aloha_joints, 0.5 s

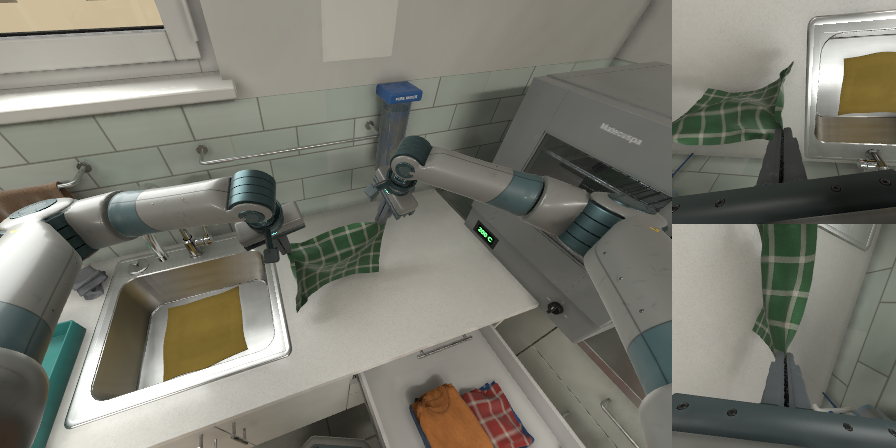R joints 75 29 -79 97 65 -83 -49, 692 -97 1137, 28 11 -95, 86 42 30, 2. L joints 71 39 -77 129 58 -98 -70, 553 157 1157, 35 0 -94, -43 89 -16, 2. Torso joints 941. Base. Head 3 45. Camera 138 5 1668, 70 4 -71, 5 -100 0
[1.240, 0.689, -1.336, 2.247, 1.016, -1.710, -1.214, 0.02, 1.317, 0.507, -1.383, 1.695, 1.135, -1.444, -0.862, 0.02, 0.941, 0.000, 0.000, 0.000, 0.054, 0.784]

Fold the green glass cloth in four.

[1.337, 0.677, -1.349, 2.134, 1.018, -1.698, -1.451, 0.00, 1.340, 0.544, -1.333, 1.742, 1.094, -1.432, -0.760, 0.00, 0.941, 0.000, 0.000, 0.000, 0.054, 0.784]
